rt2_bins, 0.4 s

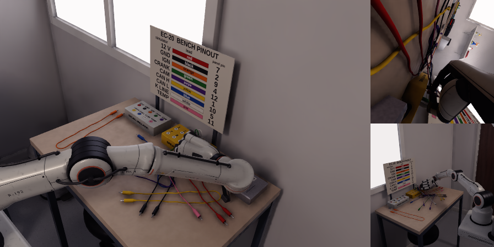R 779 -172 70, 77 58 -26, -60 80 2, 0, tips 21 55 155, 26 79 157, 9 64 89, -15 61 80, -31 59 73. Base. Camera 54 -709 778, 64 52 -57, 66 -75 6

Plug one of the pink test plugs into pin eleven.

0 128 128 128 128 128 128 255 128 128 128 128 128 128 128 128 128 128 128 128 128 128 128 128 128 128
